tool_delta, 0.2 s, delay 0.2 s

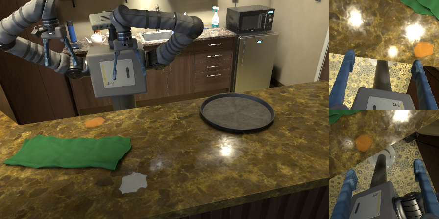R -480 356 1055, 1 100 0, -99 1 14, 124. L -183 424 1045, 1 100 -9, -98 0 -19, 124. Camera 645, -3 51 86, 100 5 0

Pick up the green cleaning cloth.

R528598499499500539500 L561585549497511507500
